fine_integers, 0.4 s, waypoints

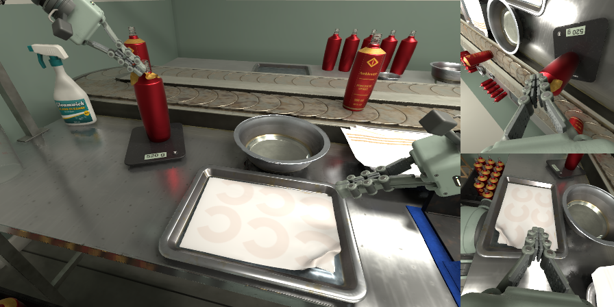R 483 -118 107, 10 76 -64, 99 -13 0, 0. L 651 374 247, 39 -52 -76, -37 67 -65, 0. Camera 154 20 388, 79 19 -58, 23 -97 0
48282,-11843,10749,-18271,-16051,-8550,0,65143,37407,24704,-7220,26345,-9399,50

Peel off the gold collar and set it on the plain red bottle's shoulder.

48256,-11839,10774,-18264,-16049,-8555,0,65581,36868,25216,-7608,28696,-5916,19
